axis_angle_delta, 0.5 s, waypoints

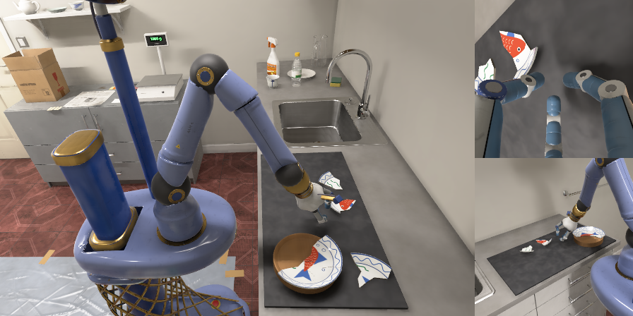R 512 54 65, 47 27 -84, -73 -43 -54, 26, tips 0 -21 147, 18 10 146, -18 11 146. Base. Camera 325 -633 767, -9 81 -57, 100 5 -7

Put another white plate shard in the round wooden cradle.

position: 2.1 4.2 -0.7; rotation: -0.08 -0.08 -0.99 5.1; gripper: 2.6; thumb: 0.0 0.0 0.0; index: 0.0 0.0 0.0; middle: 0.1 0.0 0.0
